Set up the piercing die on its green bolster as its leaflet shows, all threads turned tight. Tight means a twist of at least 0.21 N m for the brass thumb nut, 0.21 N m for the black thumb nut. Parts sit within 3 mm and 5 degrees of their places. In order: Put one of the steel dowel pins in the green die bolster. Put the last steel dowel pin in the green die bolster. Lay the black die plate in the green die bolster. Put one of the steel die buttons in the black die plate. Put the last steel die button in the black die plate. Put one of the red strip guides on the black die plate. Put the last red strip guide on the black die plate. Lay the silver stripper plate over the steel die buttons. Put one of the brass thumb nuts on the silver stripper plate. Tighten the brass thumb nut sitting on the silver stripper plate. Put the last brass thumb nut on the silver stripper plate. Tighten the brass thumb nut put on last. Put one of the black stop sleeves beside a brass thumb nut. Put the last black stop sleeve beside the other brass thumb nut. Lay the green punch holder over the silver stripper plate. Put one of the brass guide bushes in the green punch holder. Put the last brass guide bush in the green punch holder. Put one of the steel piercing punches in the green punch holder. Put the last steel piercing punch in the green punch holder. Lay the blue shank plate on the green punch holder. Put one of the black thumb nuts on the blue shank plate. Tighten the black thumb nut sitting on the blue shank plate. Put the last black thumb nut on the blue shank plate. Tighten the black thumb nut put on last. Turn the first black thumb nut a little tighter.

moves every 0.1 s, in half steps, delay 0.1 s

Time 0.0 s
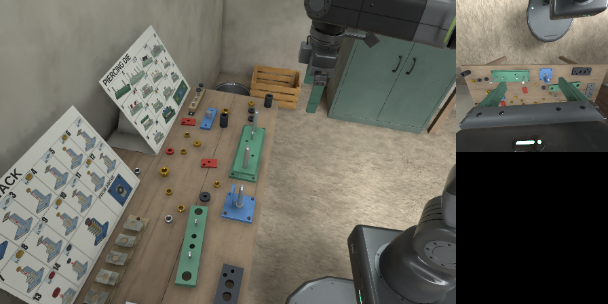C544 R553604406500600500487500401110e614525339

hold
B501497500
B505489500
R500500500 B509478500
B514466499
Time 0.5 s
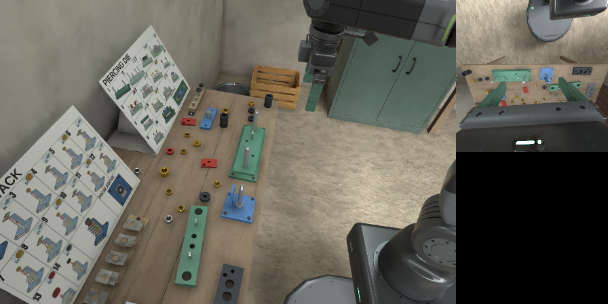C544 R552603408500600500487500401110e613525341

B518457499
B521450499
B523444500
B524440500
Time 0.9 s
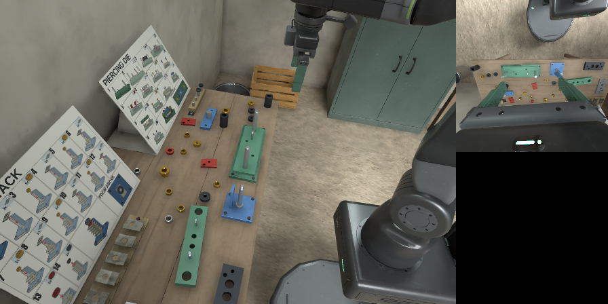C544 R547604429500600500487500401110e608525359

R499500503 B525439499
B524441499
B523444499
B521450499
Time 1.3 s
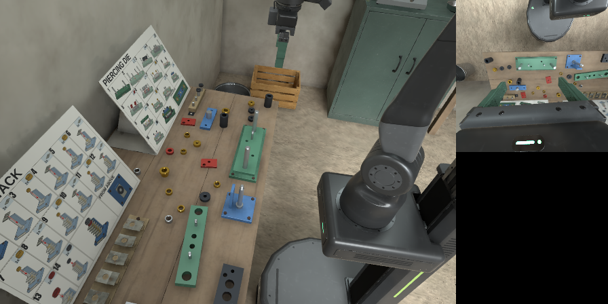C544 R539604457500600500487500401110e601525387

B518457499
B514466500
B510476500
B505487500
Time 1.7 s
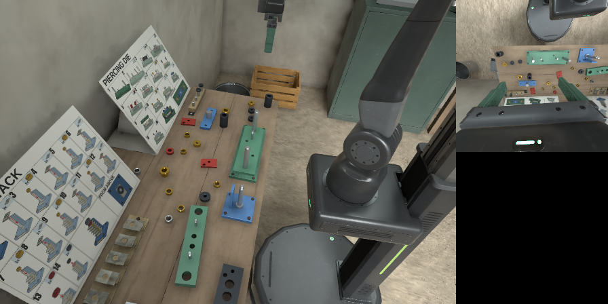C544 R535604475500600500486500401110e596525407

hold
hold
hold
hold
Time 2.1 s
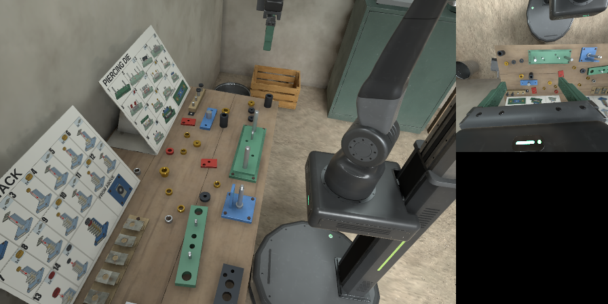C544 R534604477500600500486500401110e595525410

hold
hold
hold
R492512505500506500460
R478528514500512500460
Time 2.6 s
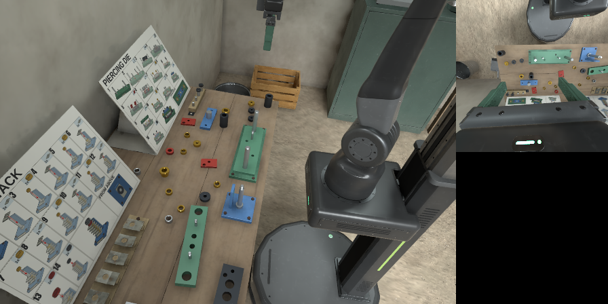C544 R534604477500600500486500401110e595525410

R461548527500520500460
R449564535500528500500
R440576540500534500460
R437580542500536500460
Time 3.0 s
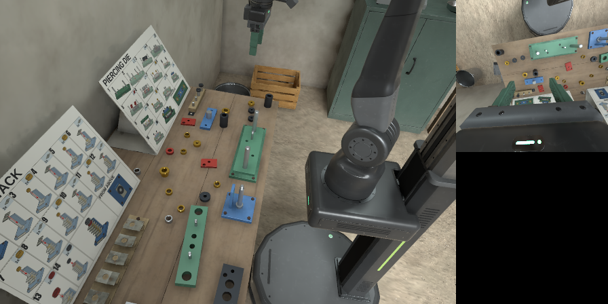C544 R525616484500600500469500405061e586527417

R437580542501536502466
R437580542501536502500
R437580542501536502500
R435582543503536501500
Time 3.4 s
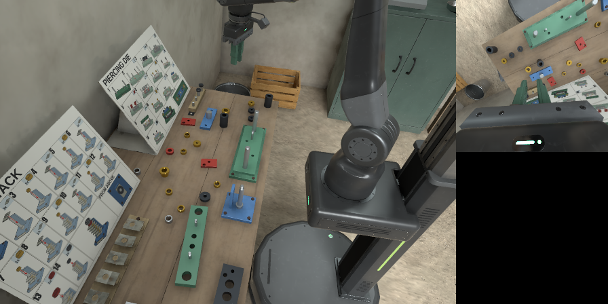C544 R511633493500600499444500417020e569533430

R437580542503536501500
R437580542500536500500
R438580544501536502500
R438580544501536502500
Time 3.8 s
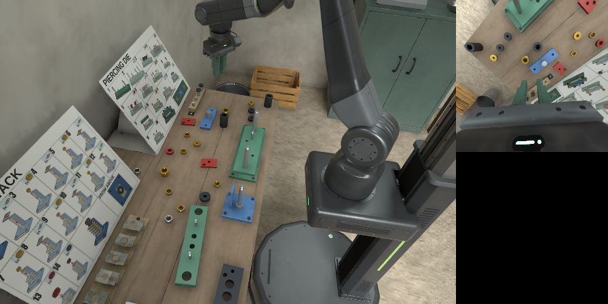C544 R497651503501600499424500435020e552544442

R437578542501536502500
R437578542501534502500
R440576540501534502500
R447570536501530502500
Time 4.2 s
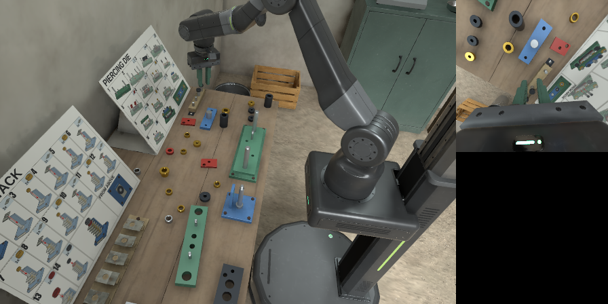C544 R483669513501600499410500457020e537559452

R466556524501520502500
R485540510501510502500
R497520502
hold
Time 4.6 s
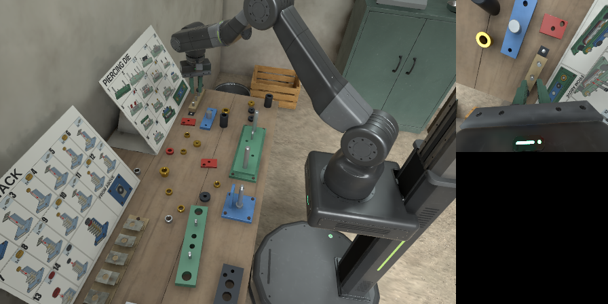C544 R477680517500600499405500469020e529572458

hold
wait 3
R502496496
hold
R502496496
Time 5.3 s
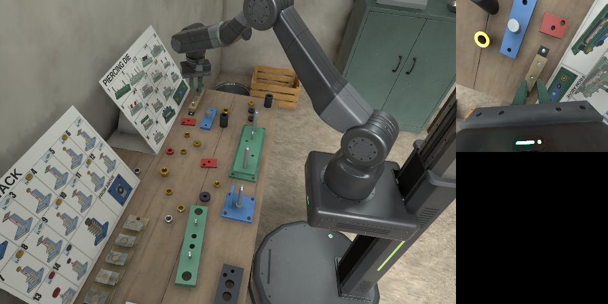C544 R477680517500600500405500469020e529572458

hold
hold
R501506497
R501514497
R502526496
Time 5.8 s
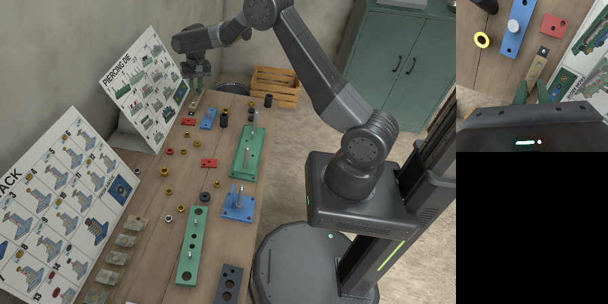C544 R477681517500600500405500469020e529572458

R502532496
R501528497
R502520499502500499480
R502510499
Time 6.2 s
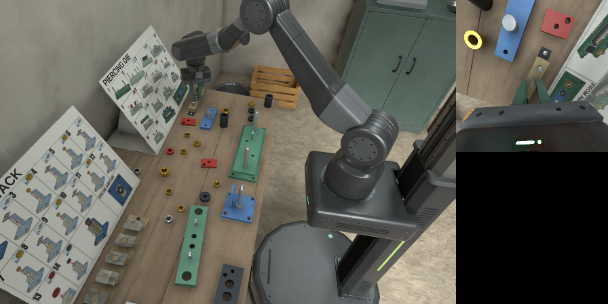C544 R477688517500600500405500469020e527575459

R501502497501500502500
hold
R502496499
hold
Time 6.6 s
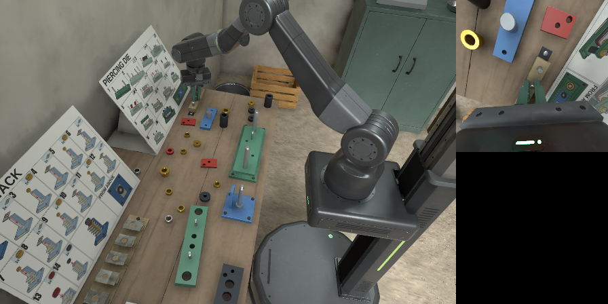C544 R477689516500600500405500469009e527576460

R502496499
R502492499
R502484499
R501474497
R502464496500502500500
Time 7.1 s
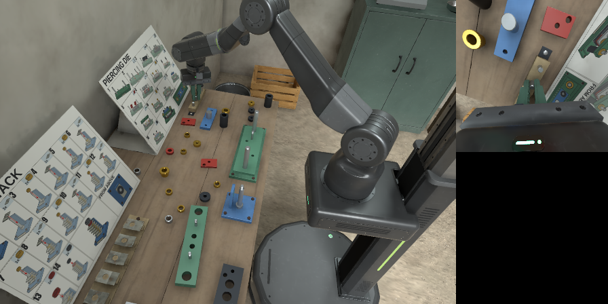C544 R477687517500600500405500469009e527575459

R510450489500506500500
R519442478500512500500
R538452455500526500500
R554472435500538500500
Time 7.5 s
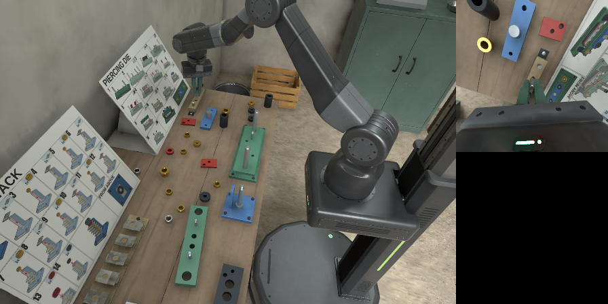C544 R479678515500600500404500474009e531568456

R563484424500544500500
R567490419499548498500
R569492418499548498500
R569492418500548500500
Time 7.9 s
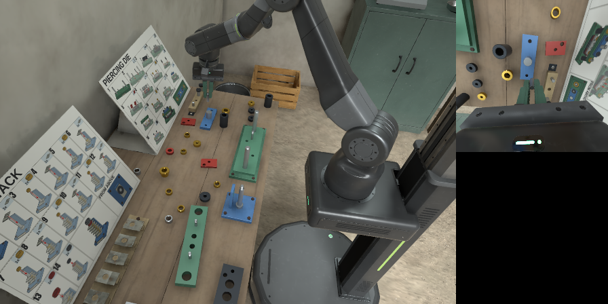C544 R491674500500600501400500505009e539555447

R569494418500550500500
R569496418498550501500
R569498418498548501500
R569498418499548498500
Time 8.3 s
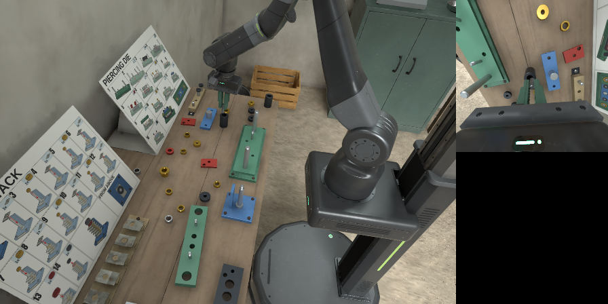C544 R506673482499600501409499541009e548544437

R569498418499550498500
R567502422500548500500
R557516433500540500500
R545534448500530500500
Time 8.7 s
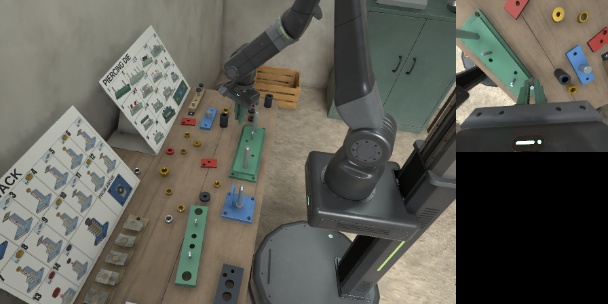C544 R521673465500600501429499571009e557537428

R526540470498518501500
R511534488498508501500
R503520498
hold
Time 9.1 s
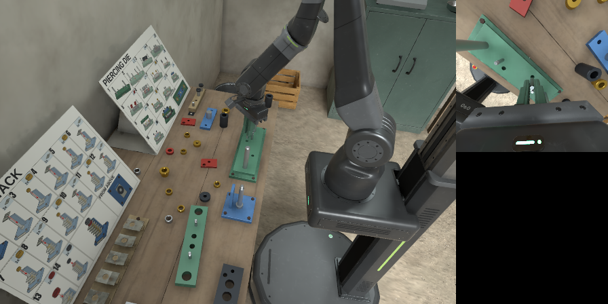C544 R527681458499600500441500581009e554539427

hold
hold
R500500500
R498504501
R497508499501500497500
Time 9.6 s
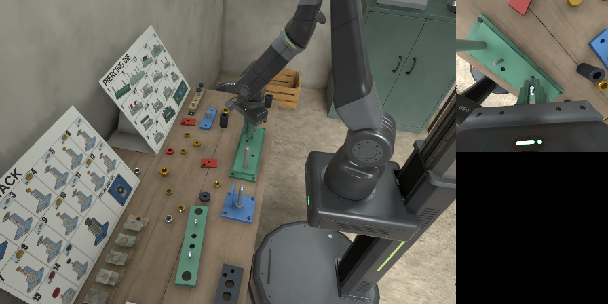C544 R527682458499600500441500581009e553539428

R499510498
R500510500500500500500
R502508499
R502506499
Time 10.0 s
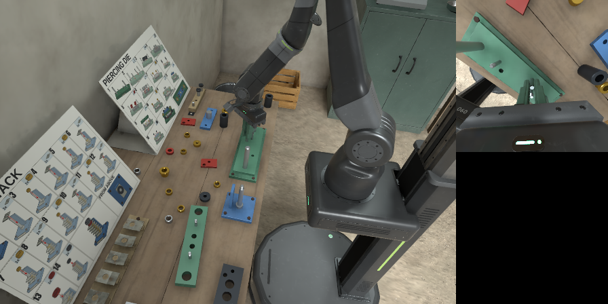C544 R526684458501600500441500581009e550541429

R502508499
R502508499
R502506499
hold
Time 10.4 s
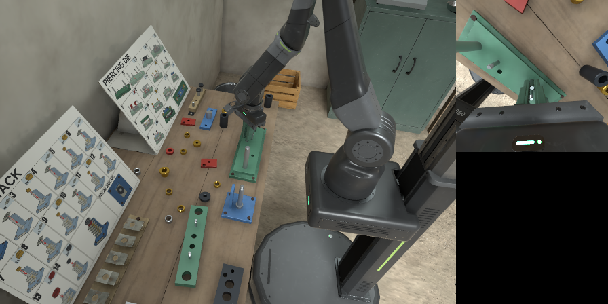C544 R526686458500600500441500581009e549542430

hold
hold
hold
hold
R500502500
hold
hold
R502500499
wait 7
R502500499500500500510
R502500499500500500508
R500502500
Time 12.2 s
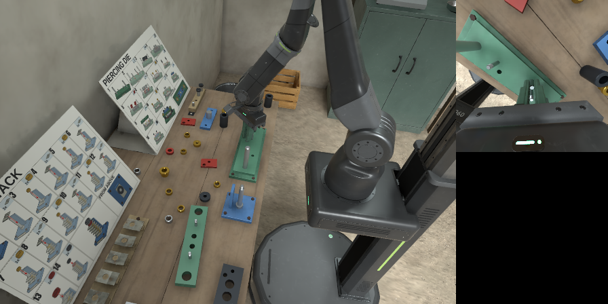C544 R526686458500600500441500581009e549542430

hold
R500496500
R502482499
R500466500
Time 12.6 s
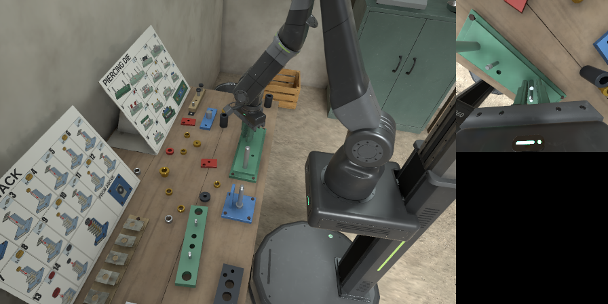C544 R526686458500600500441500581017e548542430

R489448509
R476440525
R453458546
R435484562500500500503
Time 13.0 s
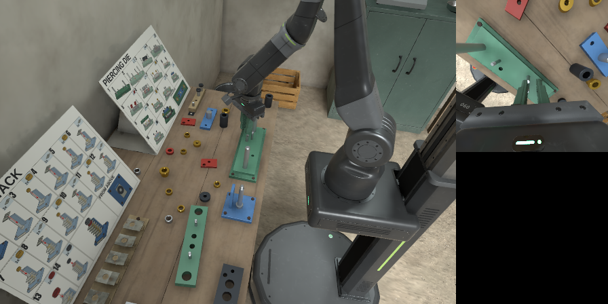C544 R524676461500600500441500581017e556538427

R425498571
R423498573
R425498571
R426498573
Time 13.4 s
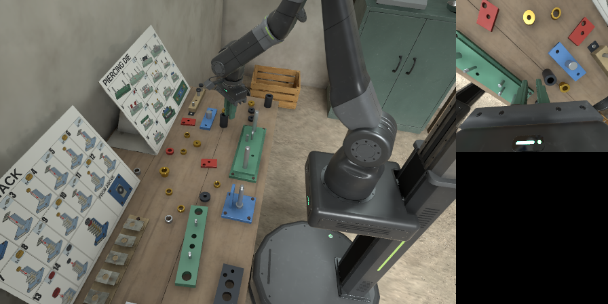C544 R508674476500600500441500581017e549543434

R424500574
R423500573
R423498573
R425500571
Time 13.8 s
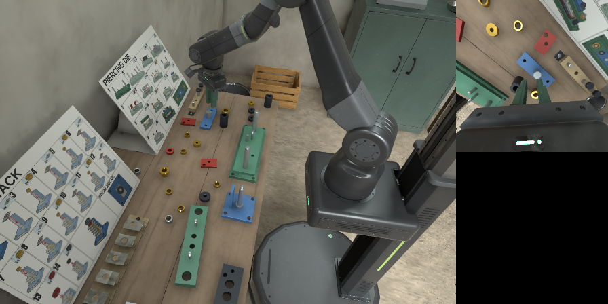C544 R493674490500600500441501581020e539553443

R435514562
R448528552
R467534530
R488532510
